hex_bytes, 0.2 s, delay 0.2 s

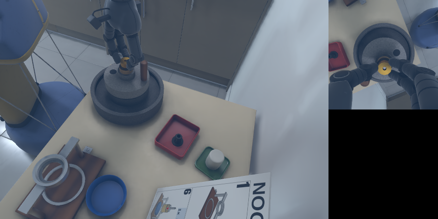R -78 404 474, 0 100 0, -63 0 77, 21, tips 0 -22 176, 15 21 177, -15 22 178. Camera 577, 6 80 60, 100 -8 0

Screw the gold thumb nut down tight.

80B8078038177F7C9EF4D8008167F68007EB7F38007EF7FC
